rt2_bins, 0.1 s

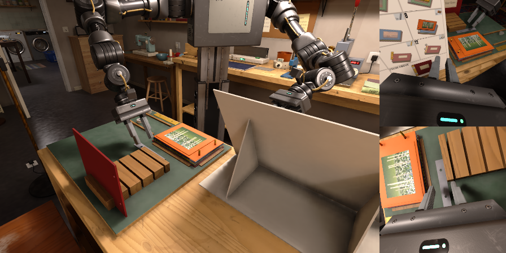R 574 -433 59, 44 32 -84, 58 -81 0, 40. L 665 -68 135, 20 -86 -48, -98 -14 -15, 15. Base. Camera 1156 -391 413, -86 17 -48, 19 98 0

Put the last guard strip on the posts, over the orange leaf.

0 128 128 125 128 127 128 163 128 128 128 128 128 128 221 128 128 128
